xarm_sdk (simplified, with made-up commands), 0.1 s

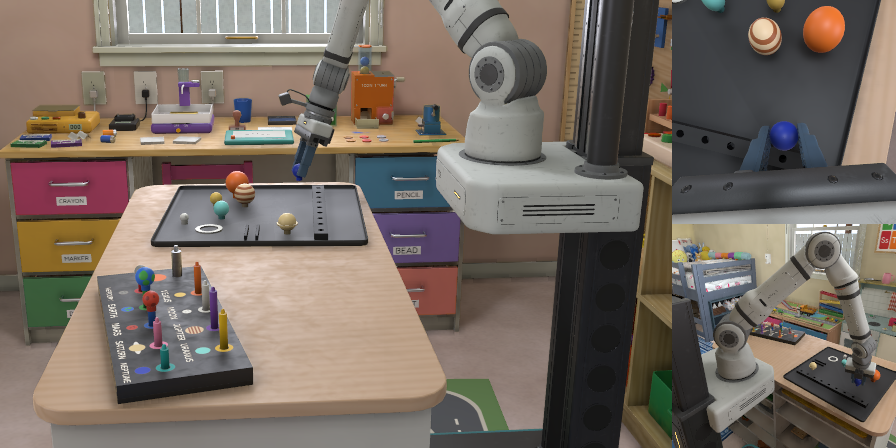R 432 -349 75, 33 9 -94, 26 -97 0, 31. Base. Camera 527 1598 553, -9 -95 -30, -100 9 1
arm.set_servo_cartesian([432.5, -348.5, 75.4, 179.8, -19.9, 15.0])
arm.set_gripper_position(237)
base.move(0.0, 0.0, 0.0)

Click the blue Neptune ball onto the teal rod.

arm.set_servo_cartesian([446.3, -297.4, 87.8, 180.0, -20.0, 19.3])
arm.set_gripper_position(0)
base.move(-0.1, 0.0, 0.0)
